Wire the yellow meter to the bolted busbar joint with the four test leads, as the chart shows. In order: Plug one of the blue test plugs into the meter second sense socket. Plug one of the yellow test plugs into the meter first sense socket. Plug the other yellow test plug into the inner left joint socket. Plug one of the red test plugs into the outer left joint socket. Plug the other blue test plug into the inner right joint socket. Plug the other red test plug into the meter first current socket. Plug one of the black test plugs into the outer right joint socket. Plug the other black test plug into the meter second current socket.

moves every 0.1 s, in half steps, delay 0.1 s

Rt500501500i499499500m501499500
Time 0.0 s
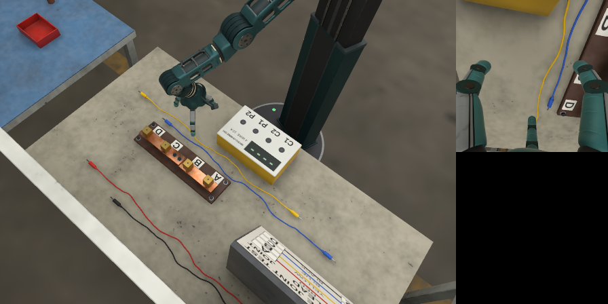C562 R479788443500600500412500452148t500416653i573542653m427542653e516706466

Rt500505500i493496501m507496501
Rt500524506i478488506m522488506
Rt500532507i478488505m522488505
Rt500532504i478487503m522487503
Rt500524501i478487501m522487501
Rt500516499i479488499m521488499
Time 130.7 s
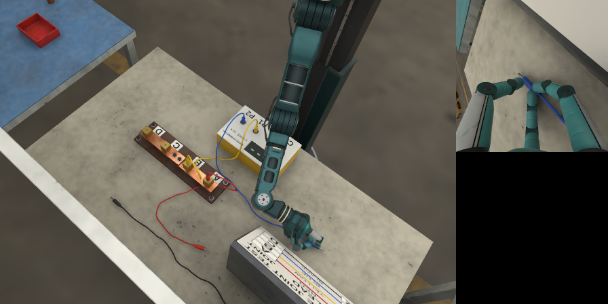C562 R582803324557575467435566538014t500475652i509505650m491505650e554745408

hold
R500490500
R500480502
R500472502
R500468502
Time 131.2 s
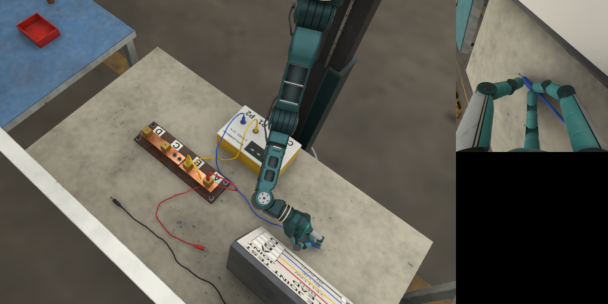C562 R582799324557575467435566538014t500475652i509505650m491505650e555746410

R500466500
R500468500
R500480500
hold
hold
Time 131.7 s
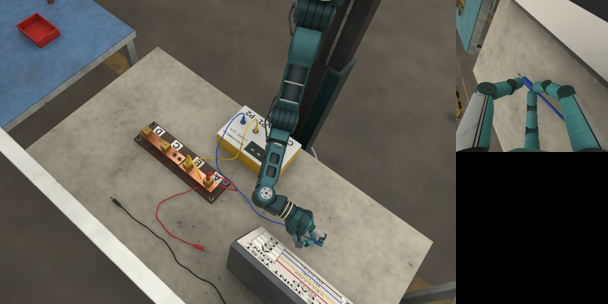C562 R582793324557575467435566538014t500475652i509505650m491505650e555748412

R500476502502496496500
R499448508505494492500
R491422515509492485500
R482412526514492481500
R465406533518492478500
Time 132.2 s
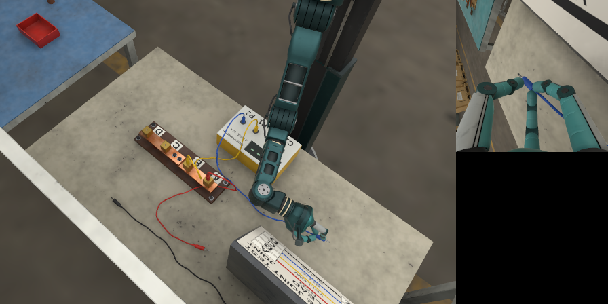C562 R580779328565571474439569539014t500475652i509505650m491505650e553747412

R451408538520492478500
R439412541518494480500
R431418546519496482500
R424426548517498487500
R420432551517500489500
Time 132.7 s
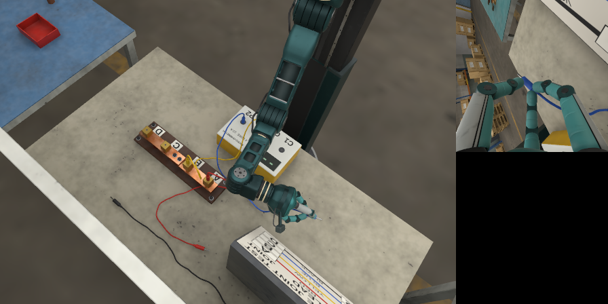C562 R564757339577563488449571548014t500475652i509505650m491505650e543744412

R418440553517504491500
R414446555515506491500
R413450559515508493500
R413454561516510495500
R413458563516514497500
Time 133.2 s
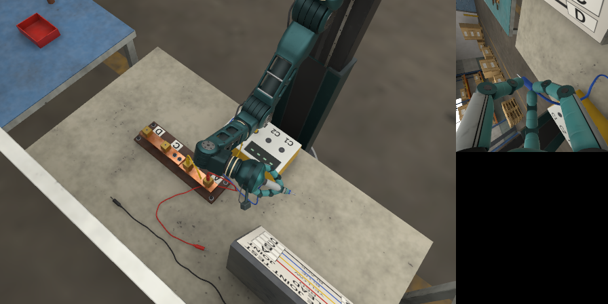C562 R542743354580559491457567561014t500475652i509505650m491505650e530741416

R411462565516516497500
R411468567516520497500
R411472569516522499500
R412476573516526501500
R412480575516530501500
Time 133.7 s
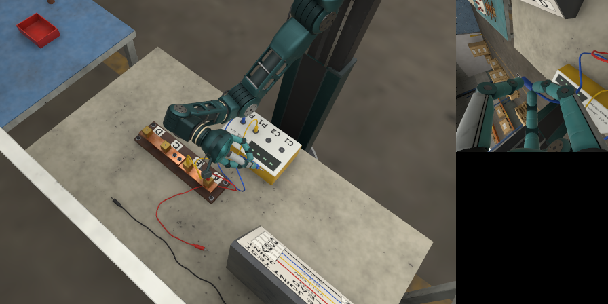C562 R519734371579559484472558576014t500475652i509505650m491505650e519739427

R414486573516532501500
R416492571516534503500
R419498565516536505500
R423504560516536505500
R424510554517536507500
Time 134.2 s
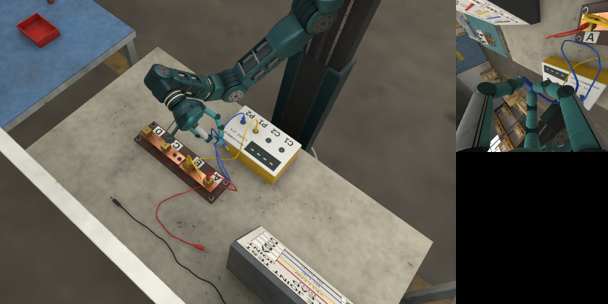C562 R497733389570564469497546589014t500475652i509505650m491505650e510737440

R428516550517536509500
R429524546519534512500
R429530544521532514500
R429536538523530516500
R433540534525526516500
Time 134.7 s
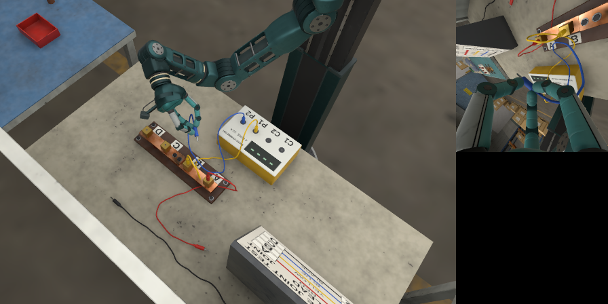C562 R478740400552576462521531593014t500475652i509505650m491505650e507736448

R436546531530522518500
R440550529532518519500
R448548524534512521500
R453548520536506521500
R461544515538500519500
